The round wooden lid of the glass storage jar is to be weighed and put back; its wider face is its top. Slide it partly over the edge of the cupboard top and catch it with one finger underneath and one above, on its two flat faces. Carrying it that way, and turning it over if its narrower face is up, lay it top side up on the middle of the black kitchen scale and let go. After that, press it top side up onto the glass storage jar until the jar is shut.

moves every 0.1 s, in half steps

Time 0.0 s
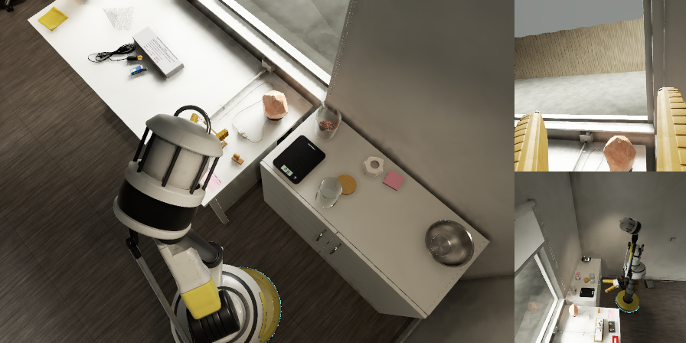C570 R452791407552507585586494449111e437703306

hold
R486498503500498500500
R465498507500494500500
R434494513500490500500
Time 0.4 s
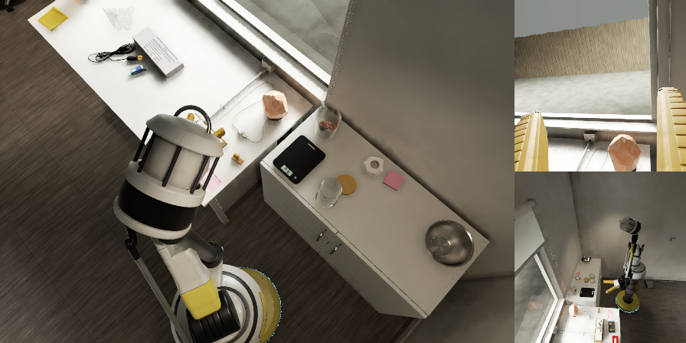C570 R447790408549507587587494451111e436703306

R405492518500486500500
R379488516500482500500
R357486514500478500500
R343482508500478500500
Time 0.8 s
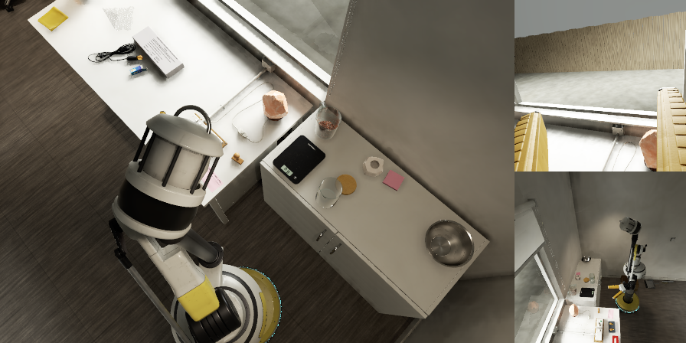C570 R419787411538507592593494463111e428703302

R339480501500476500500
R338474495500476500500
R348464492501478502500
R356448490502480504500
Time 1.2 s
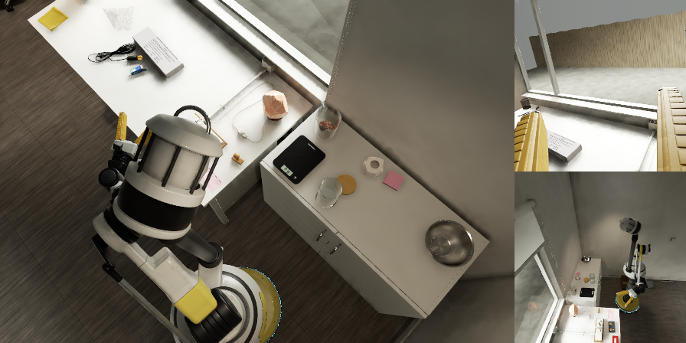C570 R385780410523508597597495477111e418703295

R361430491502482504500
R388404499500488504500
R421374509501494506500
R458356514502498508500
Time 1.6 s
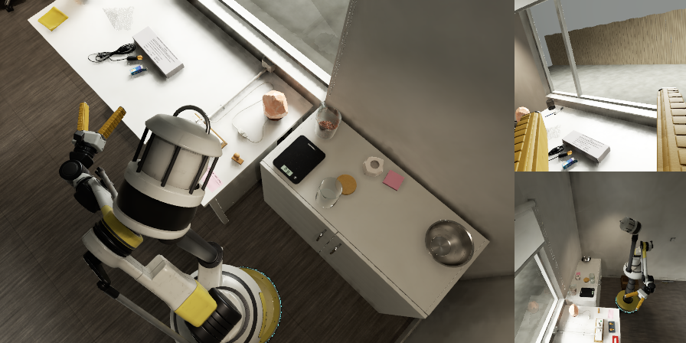C570 R364761410517509598599498483111e417697286

R483348514503502510500
R499340510503504510500
R510342501503506510500
R519340494505506509500
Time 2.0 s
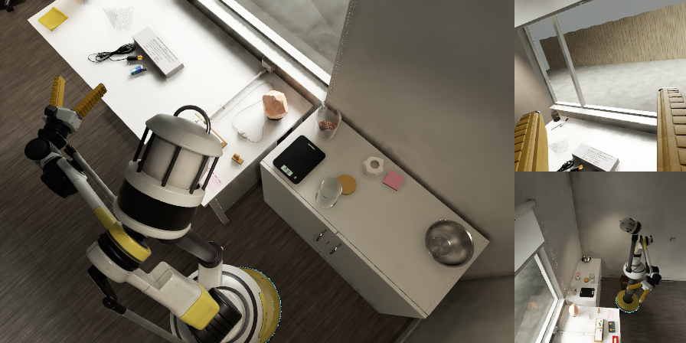C570 R362727412520512597598506479111e426687277

R529344486504506507500
R537344480504506507500
R544350472505506509500
R551350463505506509500
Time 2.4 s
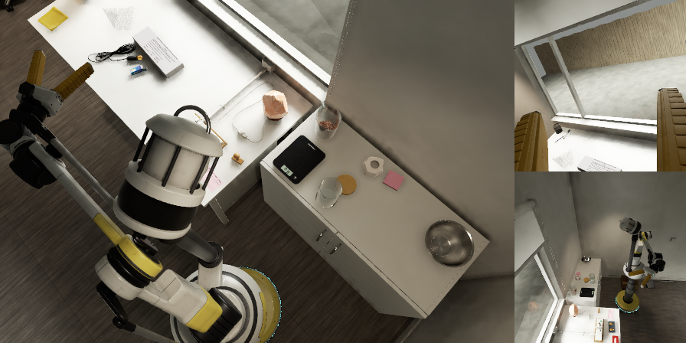C570 R370690406524513596596513475111e435680269

R557356458506506506500
R565360451506506506500
R569366447504508507500
R577370440504508507500
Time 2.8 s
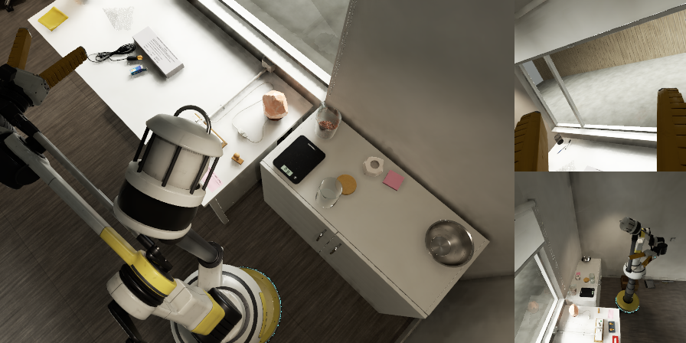C570 R382664397526514595594518471111e444675260

R583376435503508505500
R587386430503506505500
R591390425504506507500
R597398422506508506500
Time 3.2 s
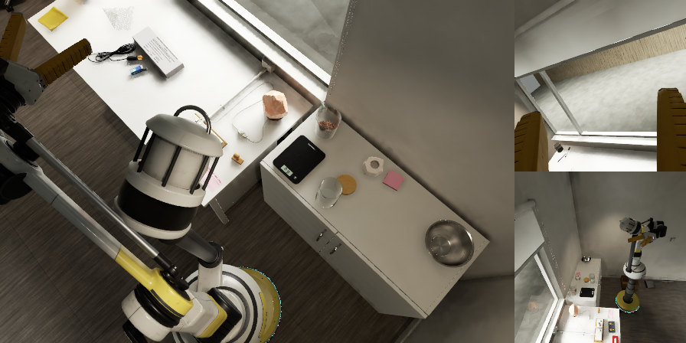C570 R402636379529515594592524468111e454672251

R604404419506510506500
R612414421504512507500
R618426424504512507500
R630434429504516507500
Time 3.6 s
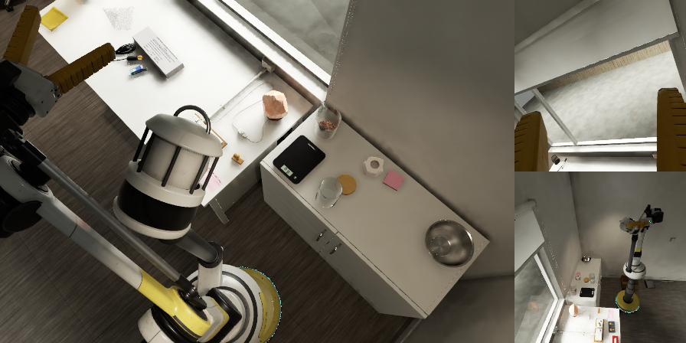C570 R426618362535516592588530462111e462671243

R638442432505520509500
R641454437506526511500
R645464444507530512500
R649474451509534513500
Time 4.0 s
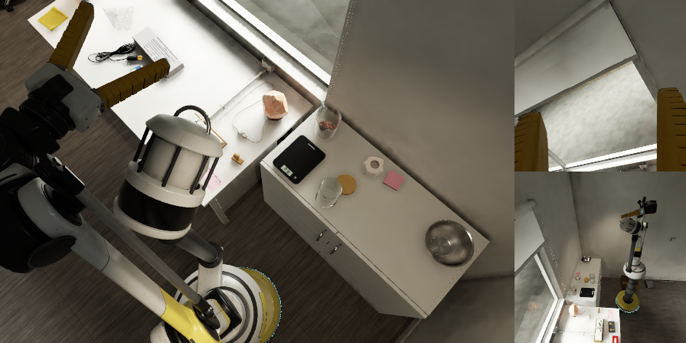C570 R457609349549516585576539449111e468671237

R658480455510540515500
R658488460512546514500
R660496463514550513500
R653500460517552514500
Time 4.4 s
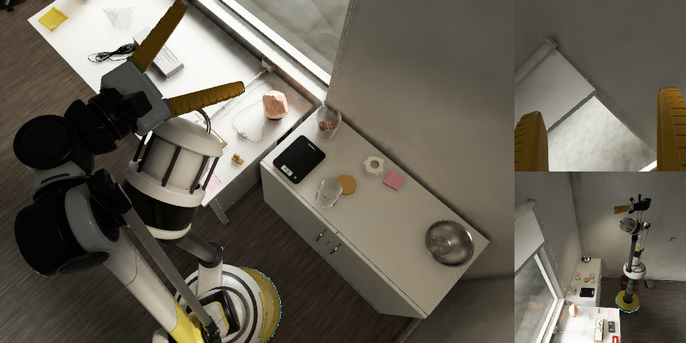C570 R491607340572516568552552432111e468671232

R656500447518554513500
R612500455514540508500
R551500477
R509500495500508500500
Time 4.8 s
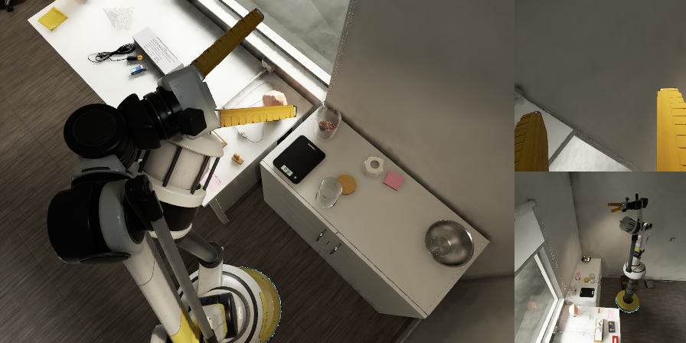C570 R510607333584516552534560427111e466671231

R498500501
hold
R540500478505514502500
R595500444515534506500
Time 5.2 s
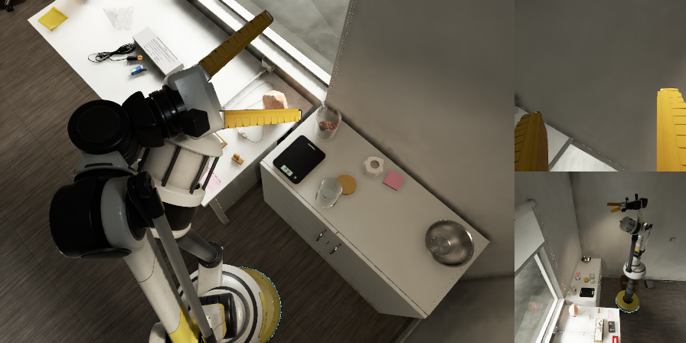C570 R513607331586516548530561426111e466671232

R627500415518546508500
R632500399520550507500
R618502390522552506500
R608504380523554505500
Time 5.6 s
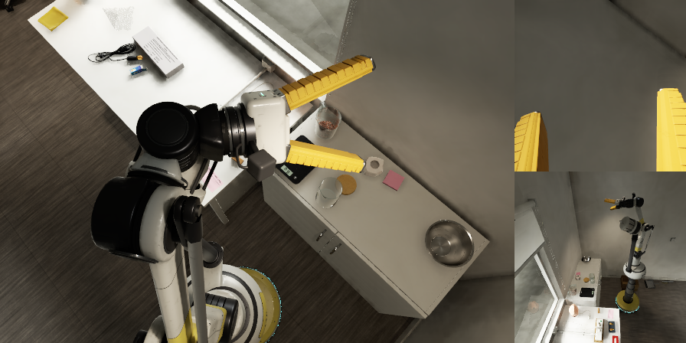C570 R542607307598517514497574433111e462671232

R597516393526552506500
R586534415532548508496
R578552442536544512500
R570566466540540515493
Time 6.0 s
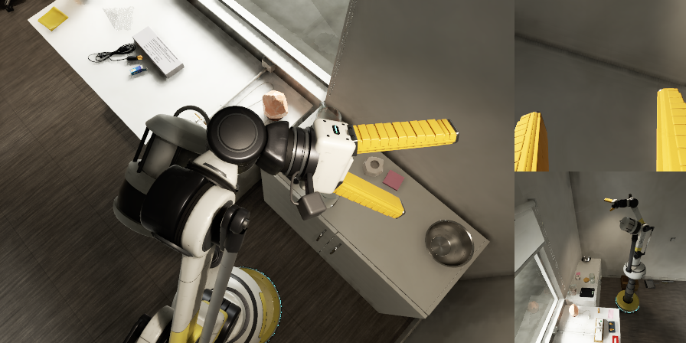C570 R561616291596524487473587458111e461671235

R565580490543538516500
R561592508546534518500
R555598525546530518497
R550606537549530519493
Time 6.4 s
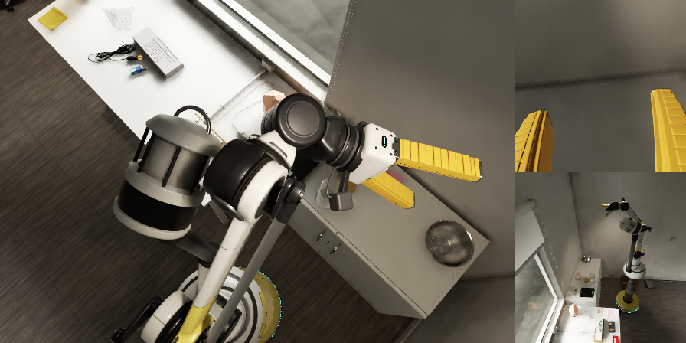C570 R573636294588541475457590498098e464671241

R545612549549528519500
R540616558547528520496
R536620562547528520500
R532624567547528520497
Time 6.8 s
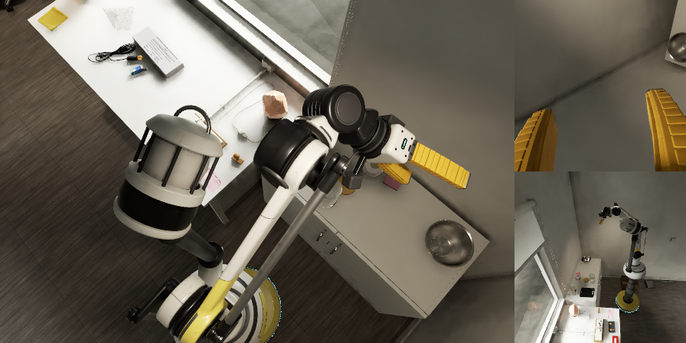C570 R582662306576560476451578539091e470671248

R527624570545528521500
R524622569545530521496
R520620566544532522500
R517618566542532523496
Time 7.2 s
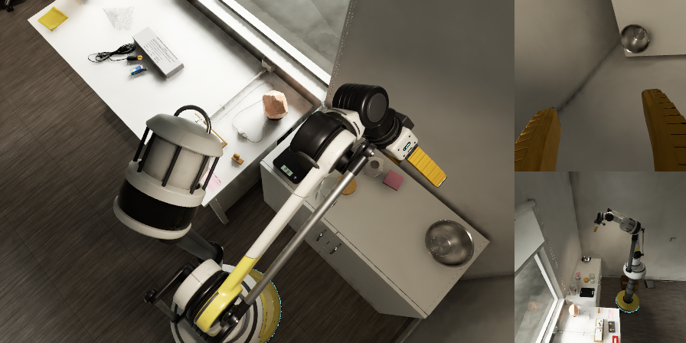C570 R587688321561577482455553572084e477673255

R517620564543534524500
R515618565541534525496
R513612561538534525500
R511608558537536523495
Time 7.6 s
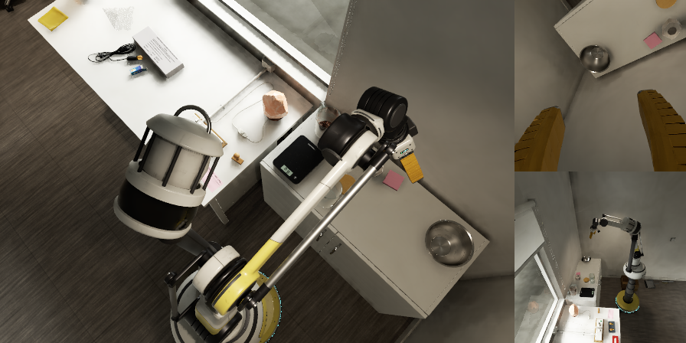C570 R590714335543590493471522593076e484675262

R509608559537538526500
R509606559535538527496
R508602557533540528500
R507598555533540528496
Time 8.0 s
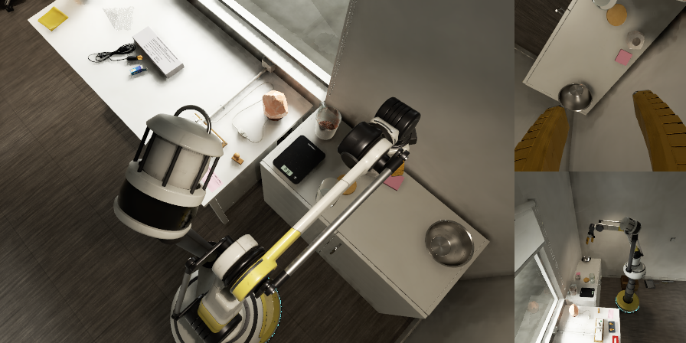C570 R592734346528596504496497600071e493679268

R508594553531538528500
R506588549530538529495
R508586548528538530500
R507584546527540533496
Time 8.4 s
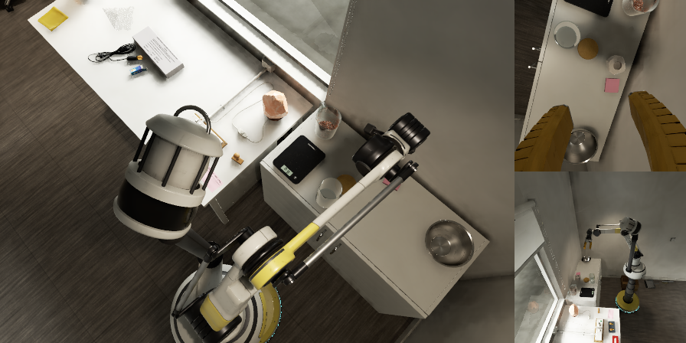C570 R594757359508597522533476591060e502685273

R508578544525538534500
R509574541525538534495
R509572538524538535500
R507570535524538535496
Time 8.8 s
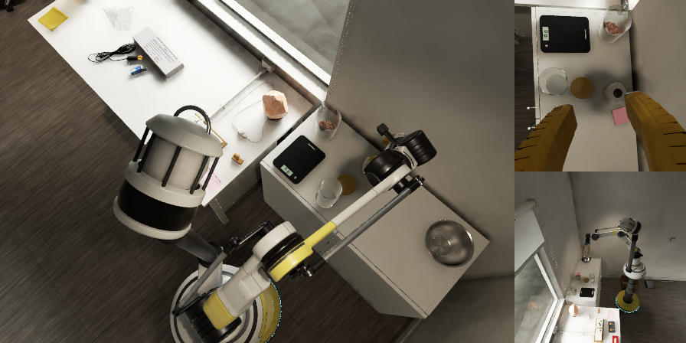C570 R596774368493592540564474572052e512692277

R508568532523538538500
R507562530521536539493
R507560526520534541500
R505558522520532541500
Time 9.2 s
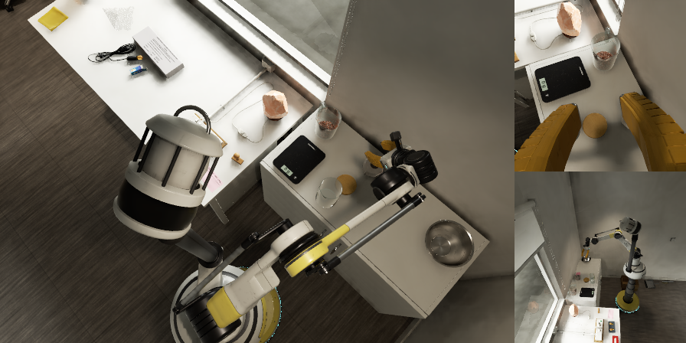C570 R597788374480580557587487548045e521701280

R504546516516526534500
R504534511513520527500
R503518505507512517500
hold
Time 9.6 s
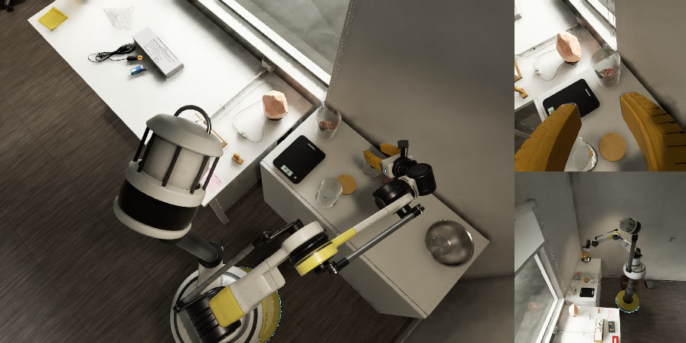C570 R598794377475571566594500535045e527707280

hold
hold
hold
R500502500
R498508501e500506500
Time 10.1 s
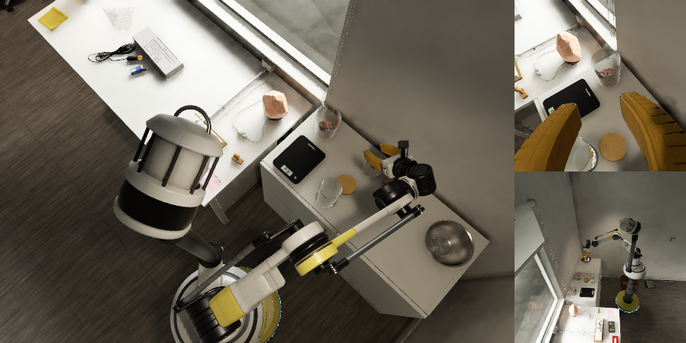C570 R598794376475571566593500536045e528708280

R498514501e500514500
R500522500e500522500
R502526499e499528498
R502532499e500534500
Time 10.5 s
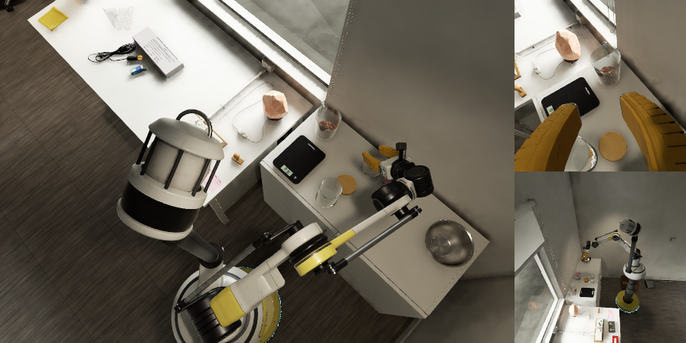C570 R598798376475571566593500536045e528712280

R500538500e500538500
R500546500e503542501
R500552500e503546501
R500548500e503546501
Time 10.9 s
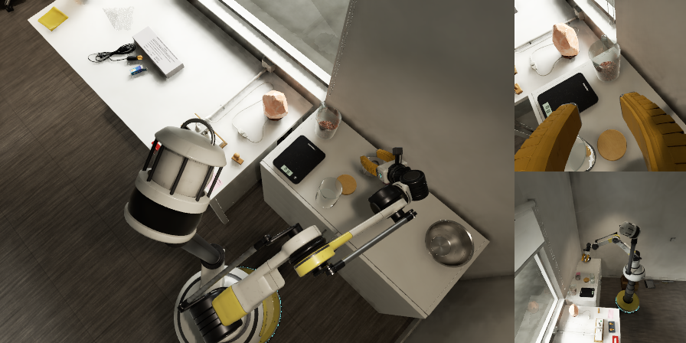C570 R598808376475571566593500536045e528721281

R500546500e500544500
R500544500e500542500
R500538500e500538500
R500538500e500538500
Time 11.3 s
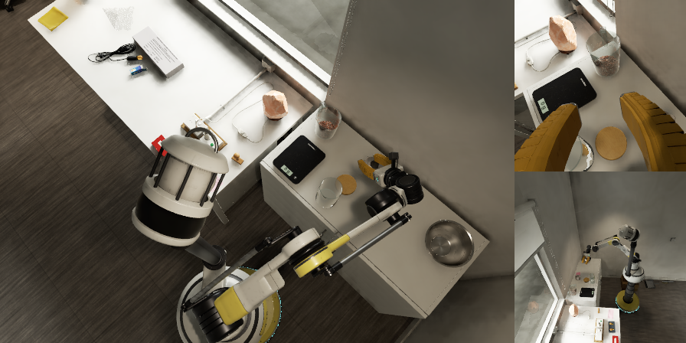C570 R598818376475571566593500536045e528730281

R500536500e500538500
R500540500e500540500
R500540500e500540500
R500538500e499540498
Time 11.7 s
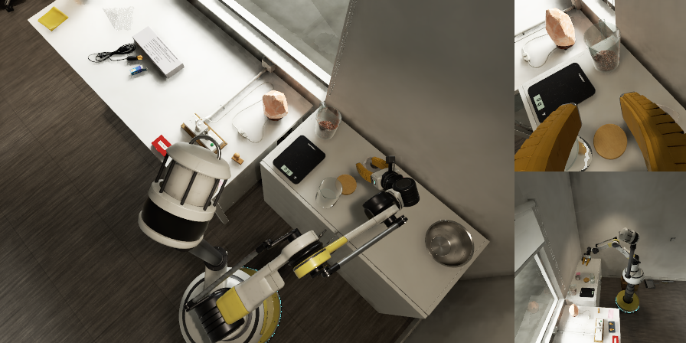C570 R598826376475571566593500536045e528739281

R500540500e500542500
R500544500e500544500
R500542500e500542500
R500544500e500542500
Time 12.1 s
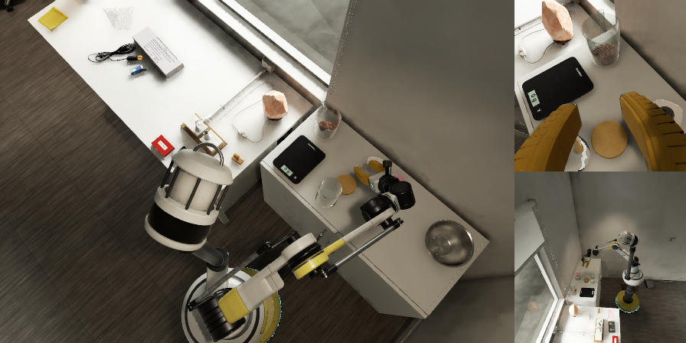C570 R598836376475571566593500536045e528748281

R500538500e500540500
R500540500e500540500
R500542500e500540500
R500542500e500540500
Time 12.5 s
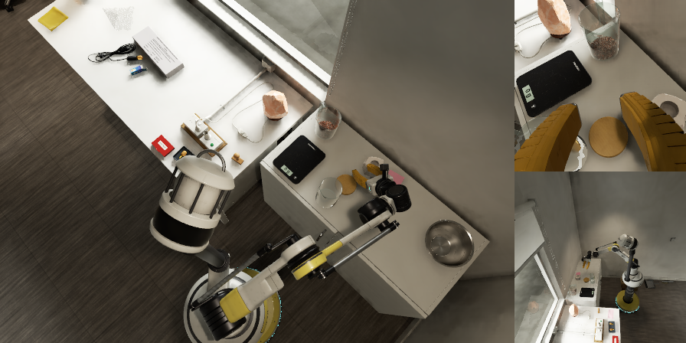C570 R598845376475571566593500536045e528757281

R500538500e500538500
R500536500e499538498
R500538500e500538500
R500538500e500538500
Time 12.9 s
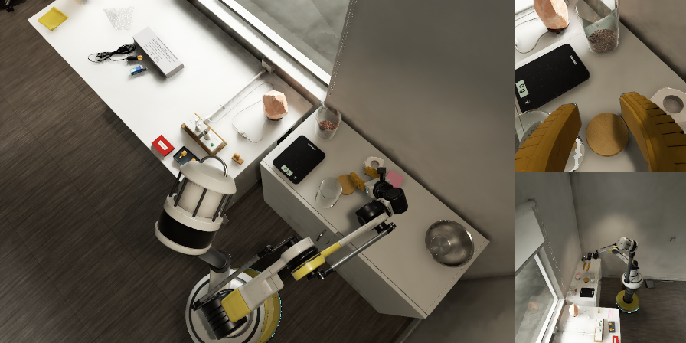C570 R598853376475571566593500536045e528766281

R500538500e499538498
R500538500e499540498
R500538500e500540500
R500544500e500544500
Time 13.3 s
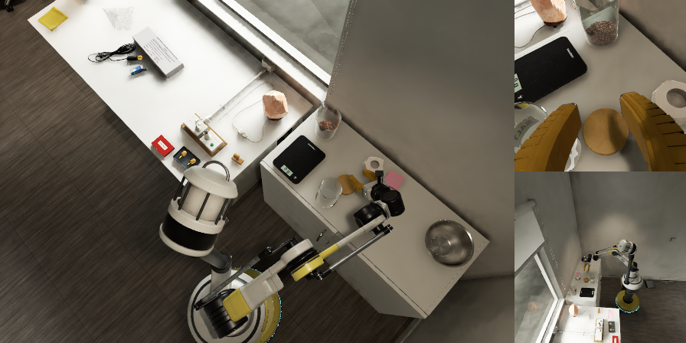C570 R598861376475571566593500536045e528774281

R500544500e500544500
R500544500e500544500
R500542500e500542500
R500542500e500542500
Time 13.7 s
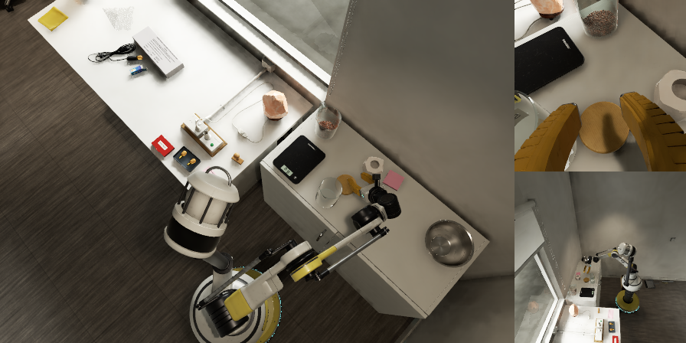C570 R598871376475571566593500536045e528784281

R500542500e500542500
R500542500e500542500
R500540500e500540500
R500540500e500540500
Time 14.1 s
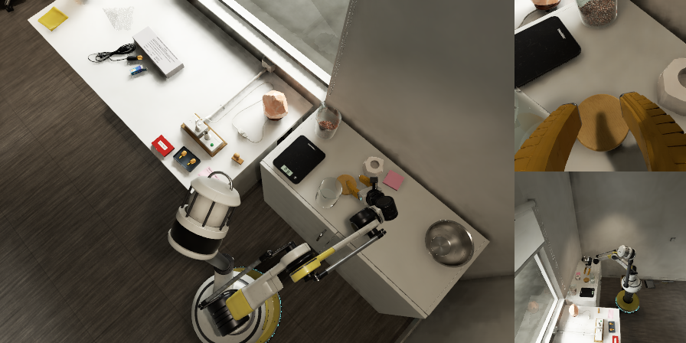C570 R598880376475571566593500536045e528793281

R500536500e499538498
R500530500e499536498
R500524500e496530497
R500518500e499520498
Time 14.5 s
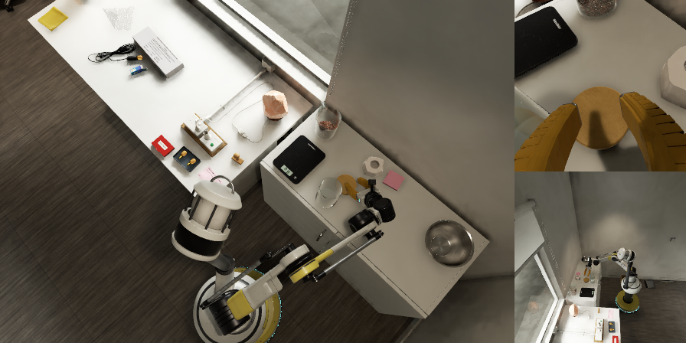C570 R598887376475571566593500536045e528800280

R500510500e500512500
hold
hold
hold
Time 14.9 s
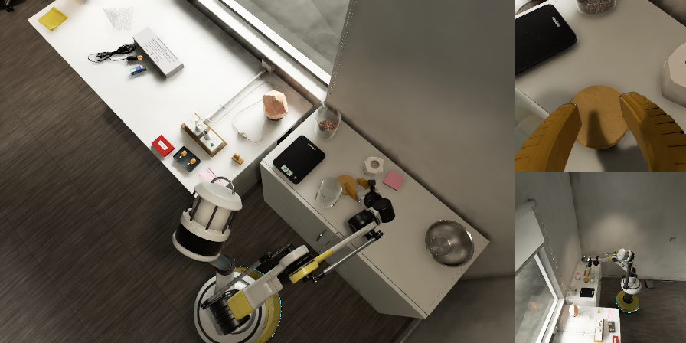C570 R598888376475571566593500536045e527802280

hold
R492516518500500500471
R485530535
R483538544
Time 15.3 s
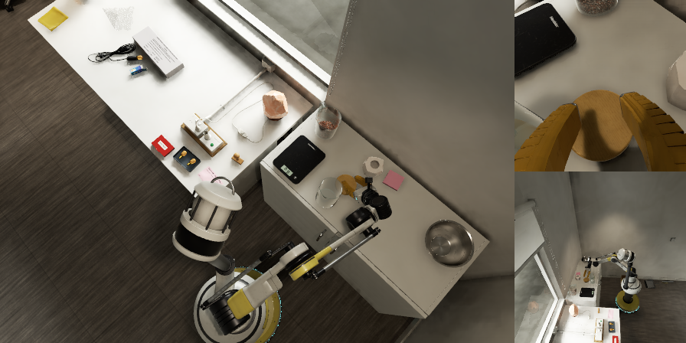C570 R596892381475571566593500536045e528804283

R485536540
R488536529
R492534515
R498528505
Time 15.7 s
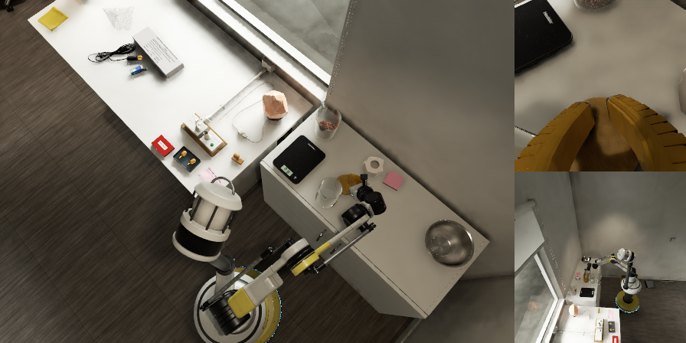C570 R593900387475571566593500536017e529809287

R501524502
R500514500
hold
R500506500500500500497
R500506500500500500496
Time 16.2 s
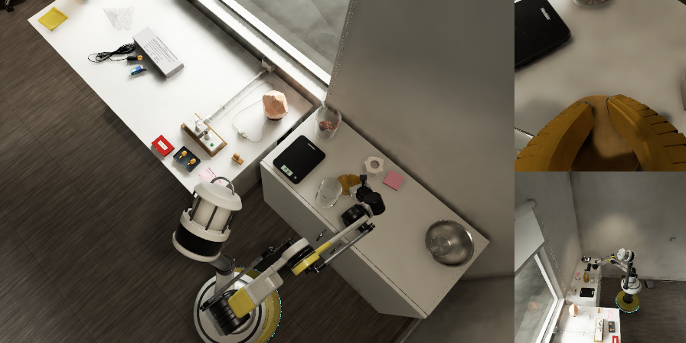C570 R593902387475571566593500536017e530810287

R500506500500500500509
hold
hold
hold
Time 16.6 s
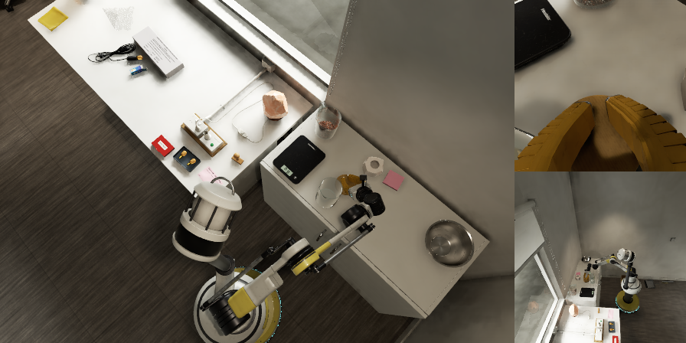C570 R593902387475570566593500536014e530810287

hold
hold
hold
R514506479500504500500
R526506456500510500500
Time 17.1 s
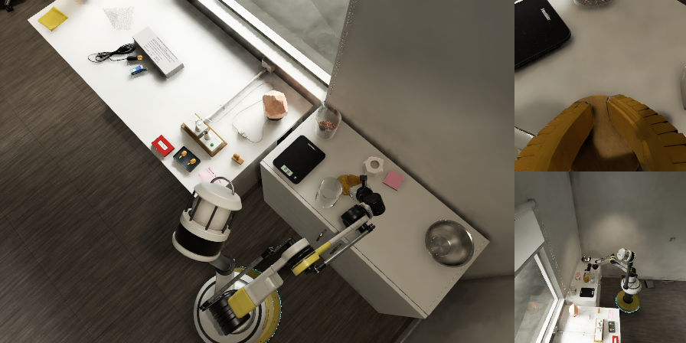C570 R594902385475570567594500535016e530810286

R536506440500512500500
R536506437497512499500
R533506432497514499500
R531506426500514500500
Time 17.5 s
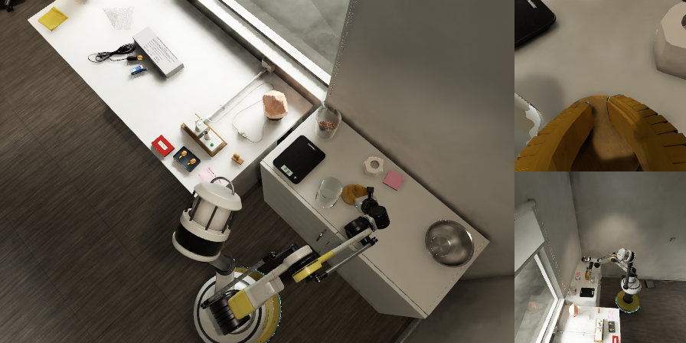C570 R601902373482570569597500525016e531805280

R523506426500514500500
R519506426497512499500
R515506423497512499500
R517506422497514499500
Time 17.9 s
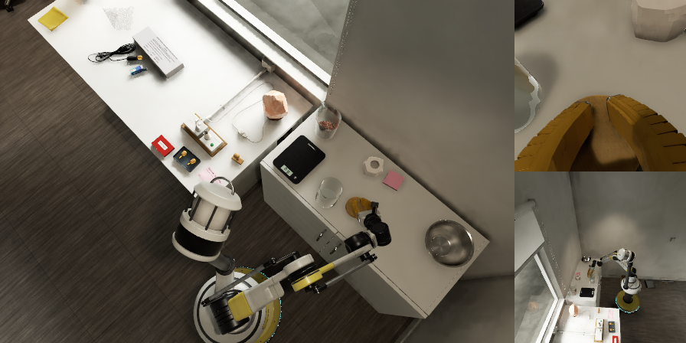C570 R605902357489570570599500516016e530800272

R515506423497514499500
R515506423498512501500
R516506425498512501500
R516506425497512499500
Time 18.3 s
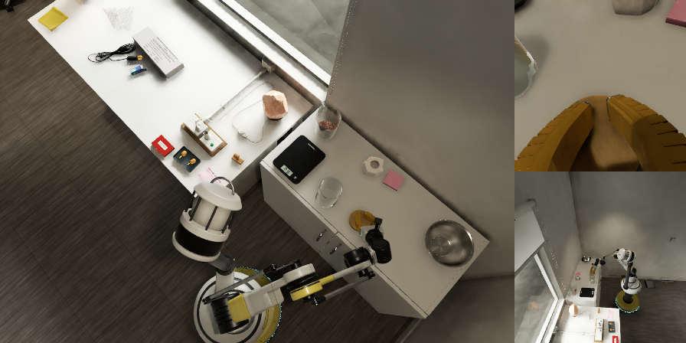C570 R608902341496570571600500506016e529796265

R515506423497514499500
R517506422498514501500
R516506425498512501500
R515506423497512499500
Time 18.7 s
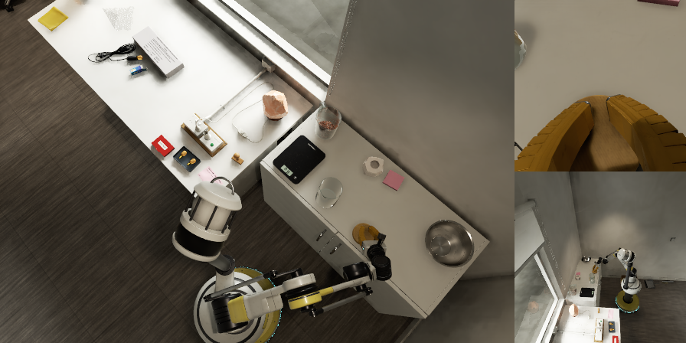C570 R611902326503570571600500496016e528793258

R515506423497514499500
R515506423498514501500
R515506428498512501500
R514506429497512499500
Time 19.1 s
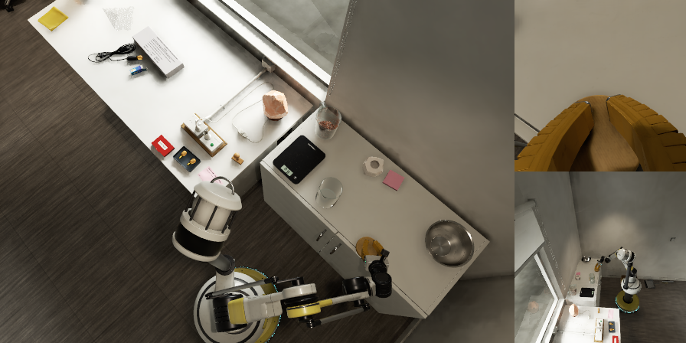C570 R614902310510570571599500486016e528791251

R513506436497512499500
R511506441498510501500
R510506451498508501500
R509506461497508499500
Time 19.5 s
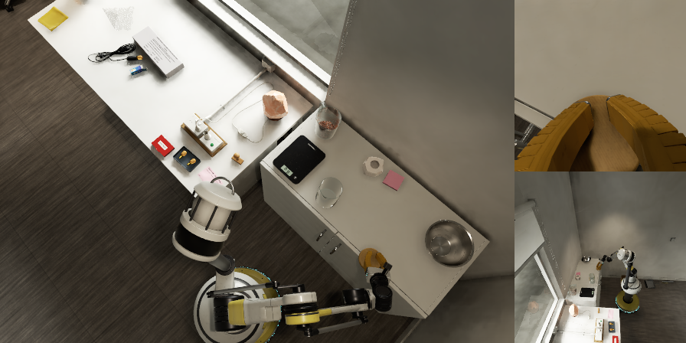C570 R616902298515570570598500479016e527790246

R507506476
hold
hold
R501482497500500500503
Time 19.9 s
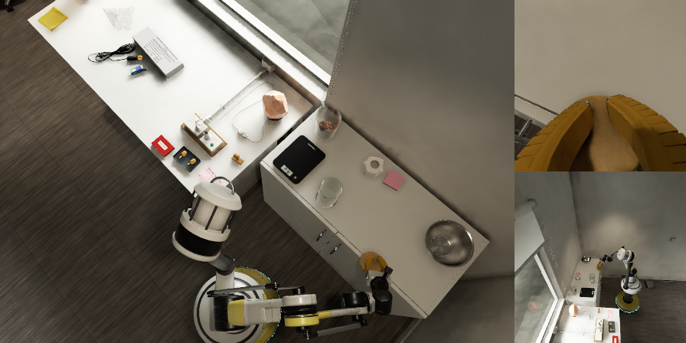C570 R617902295516571569597500477016e527789245

R499462494501498497509
R482458471505484484500
R469472446508472468516
R465486435511464458500
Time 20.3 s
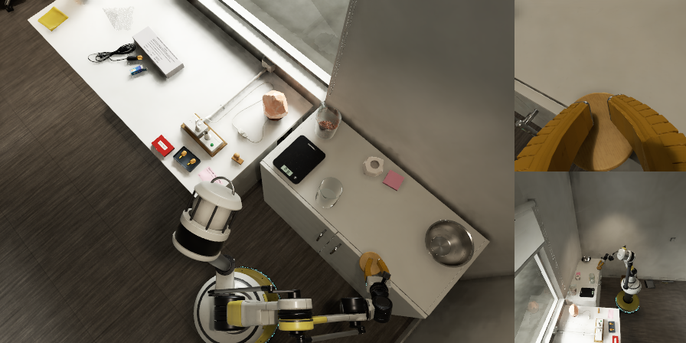C570 R613894289517567573599489488028e522785242

R462496439513460448510
R469504446512460443500
R475508454513462440506
R483512464511466437500
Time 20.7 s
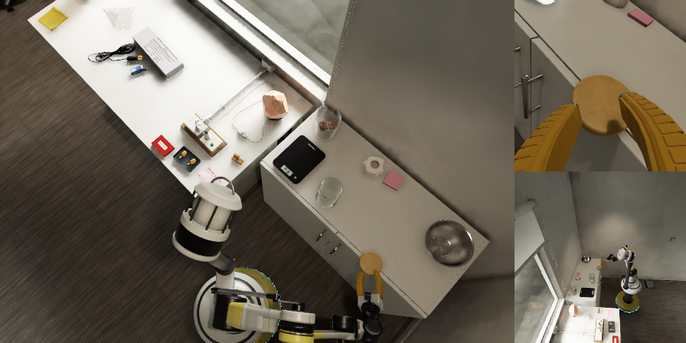C570 R606894277520552583585448512045e524787233

R489514472510472438506
R494518476509474436500
R498522480508476434508
R504528486507480433500
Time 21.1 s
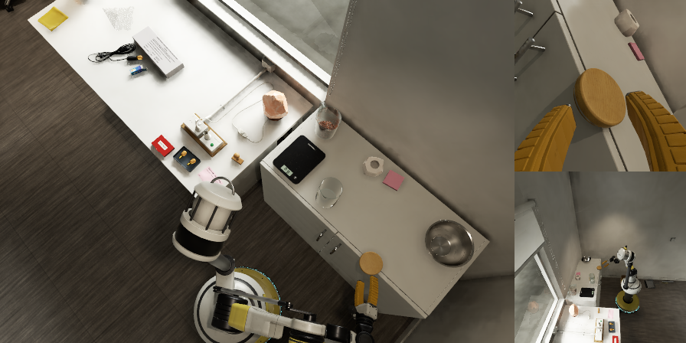C570 R605898272525535591547414520060e532796226

R505532493505484438500
R506530494504488448500
R505524497502492462500
R502514499500496479500
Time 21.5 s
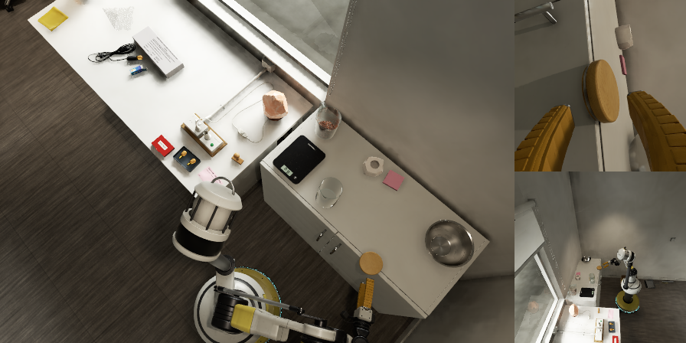C570 R606904270528521594508402520060e540808222

hold
hold
hold
R508508523
